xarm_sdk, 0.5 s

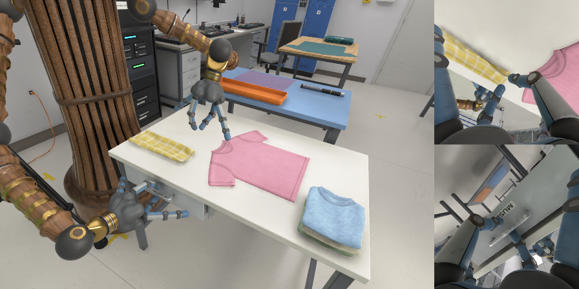R 645 -13 626, -37 89 -26, -10 24 97, 26, tips 0 -23 179, 146 0 158, 0 23 179, -146 0 158. L 572 218 798, 4 -34 -94, -13 93 -34, 17, tips 0 18 179, 146 0 157, 0 -18 179, -146 0 157. Base. Camera 1191 -205 1231, -63 53 -57, 61 79 6
right.set_servo_cartesian([645.4, -13.0, 626.3, 105.2, -0.1, -157.7])
right.set_gripper_position(113)
right.move_thumb(0.0, -23.0, 179.2)
right.move_index(145.5, -0.2, 158.0)
right.move_middle(-0.3, 22.6, 179.0)
right.move_ring(-145.8, 0.0, 157.5)
left.set_servo_cartesian([572.3, 218.5, 798.3, -160.1, -0.1, -172.4])
left.set_gripper_position(73)
left.move_thumb(0.0, 18.2, 179.2)
left.move_index(145.9, 0.0, 157.4)
left.move_middle(-0.3, -18.2, 179.0)
left.move_ring(-146.2, 0.0, 157.3)
base.move(0.0, 0.0, 0.0)

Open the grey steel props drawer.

right.set_servo_cartesian([645.4, -12.9, 626.1, 105.2, 0.0, -157.7])
right.set_gripper_position(47)
right.move_thumb(0.0, -14.1, 179.3)
right.move_index(146.1, -0.2, 158.0)
right.move_middle(-0.3, 14.7, 179.2)
right.move_ring(-145.6, 0.0, 158.4)
left.set_servo_cartesian([572.4, 218.3, 798.2, -160.1, -0.1, -172.3])
left.set_gripper_position(75)
left.move_index(145.6, 0.0, 157.4)
left.move_middle(-0.3, -18.1, 179.0)
left.move_ring(-146.1, 0.0, 157.3)
base.move(0.2, 0.0, 0.0)
